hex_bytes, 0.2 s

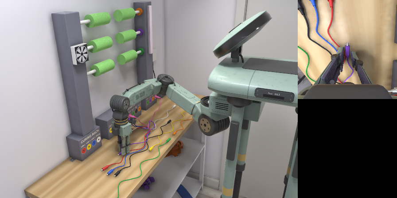R -147 732 1074, -1 100 -1, -71 0 71, 20. Base. Camera 753, -1 40 92, 100 3 0

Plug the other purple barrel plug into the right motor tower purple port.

800800800800800800FFF800800800
